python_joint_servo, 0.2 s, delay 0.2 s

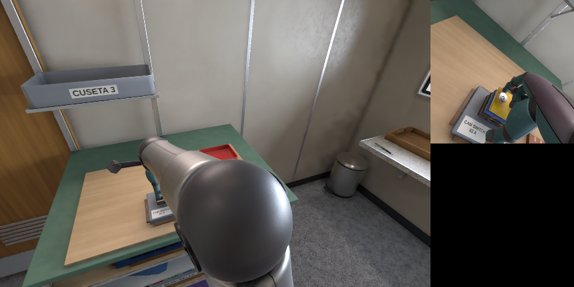R joints -44 16 -32 99 -2 31 17, 565 137 130, 0 0 -100, 100 0 0, 53, tips 15 0 124, 15 93 125, 6 43 74, -10 40 66, -21 39 59. Torso joints 600. Base. Camera 25 124 625, 79 -29 -55, -34 -94 0
arm.servo_j([-0.760, 0.281, -0.552, 1.726, -0.030, 0.544, 0.292])
arm.gripper.move(0.053)
arm.move_thumb(0.015, 0.000, 0.124)
arm.move_index(0.015, 0.093, 0.125)
arm.move_middle(0.006, 0.043, 0.074)
arm.move_ring(-0.010, 0.040, 0.066)
arm.move_little(-0.021, 0.039, 0.059)
torso.move(0.600)
base.move(0.000, 0.000, 0.000)

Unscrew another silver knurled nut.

arm.servo_j([-0.779, 0.269, -0.558, 1.742, -0.047, 0.543, 0.311])
arm.move_thumb(0.015, 0.000, 0.125)
arm.move_index(0.015, 0.094, 0.125)
arm.move_little(-0.022, 0.039, 0.058)
